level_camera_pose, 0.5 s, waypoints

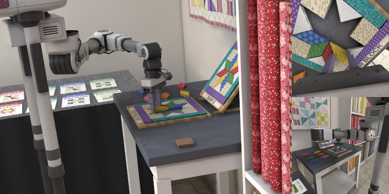R -14 587 1870, 0 100 0, -55 0 -84, 38. Base. Camera 619, -3 28 96, 100 9 0
R497647717500600500445500416038 B500500500

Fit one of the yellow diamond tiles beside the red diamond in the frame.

R497647717500600500445500416053
